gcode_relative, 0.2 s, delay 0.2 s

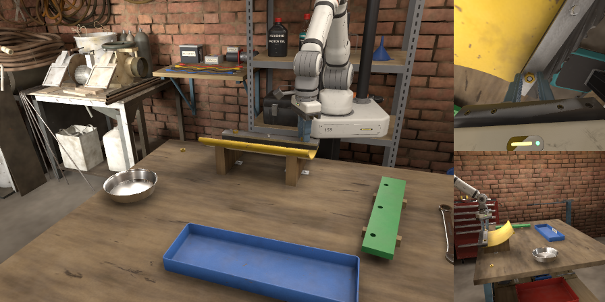R 549 -196 98, -1 0 -100, -95 -32 0, 25. Base. Camera 1567 -335 529, -90 -9 -43, -8 100 -4

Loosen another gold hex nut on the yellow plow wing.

G91 G1 X0.5 Y0.2 Z-0.6 A0.0 B0.0 C-23.0 S25.2
